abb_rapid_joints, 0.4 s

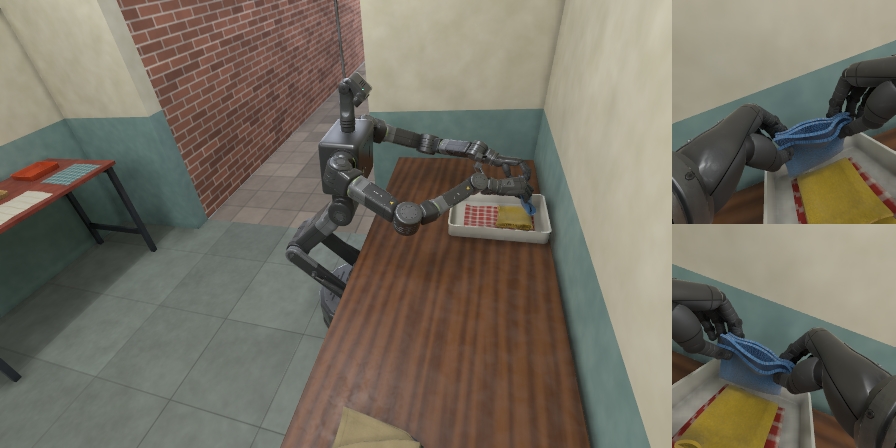R joints 73 25 -68 78 21 -37 71, 719 -48 162, 49 40 -78, 85 0 53, 7, tips 15 34 125, 21 56 127, 4 57 127, -13 47 122, -28 49 109. L joints 67 23 -57 77 22 -38 59, 720 48 163, 48 -40 -78, -85 1 -53, 8, tips 16 -37 124, 21 -61 125, 4 -61 125, -12 -55 122, -27 -57 109. Torso joints 253. Base. Camera 499 -1392 986, -32 75 -58, 94 30 -13
T_ROB_R: MoveAbsJ [72.6,25.2,-67.7,77.6,20.6,-37.0,70.5], vmax, fine, tool0;
T_ROB_R: g_MoveTo 6.8;
T_ROB_R: Set_thumb [14.7,34.4,125.5];
T_ROB_R: Set_index [20.9,55.9,126.7];
T_ROB_R: Set_middle [3.9,56.6,126.6];
T_ROB_R: Set_ring [-12.7,47.1,121.5];
T_ROB_R: Set_little [-28.1,49.0,109.3];
T_ROB_L: MoveAbsJ [66.9,22.5,-57.3,77.1,21.9,-38.4,59.4], vmax, fine, tool0;
T_ROB_L: g_MoveTo 8.5;
T_ROB_L: Set_thumb [15.7,-37.3,123.7];
T_ROB_L: Set_index [21.2,-60.6,125.3];
T_ROB_L: Set_middle [4.3,-60.9,125.4];
T_ROB_L: Set_ring [-12.4,-54.7,121.7];
T_ROB_L: Set_little [-27.0,-57.3,109.3];
Set_torso [252.5];
Set_base [0.0,0.0,0.0];

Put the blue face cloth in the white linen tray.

T_ROB_R: MoveAbsJ [70.0,23.9,-66.2,75.0,14.5,-33.2,72.1], vmax, fine, tool0;
T_ROB_R: g_MoveTo 0.0;
T_ROB_R: Set_thumb [16.1,54.0,119.0];
T_ROB_R: Set_index [20.6,44.0,121.9];
T_ROB_R: Set_middle [4.4,49.1,123.0];
T_ROB_R: Set_ring [-12.3,47.5,122.1];
T_ROB_R: Set_little [-27.7,49.2,109.2];
T_ROB_L: MoveAbsJ [64.7,21.3,-56.2,74.6,16.8,-34.1,60.6], vmax, fine, tool0;
T_ROB_L: g_MoveTo 0.0;
T_ROB_L: Set_thumb [16.9,-48.7,119.6];
T_ROB_L: Set_index [20.5,-53.1,122.8];
T_ROB_L: Set_middle [4.6,-56.7,123.5];
T_ROB_L: Set_ring [-12.4,-54.6,121.7];
T_ROB_L: Set_little [-27.1,-57.2,109.3];
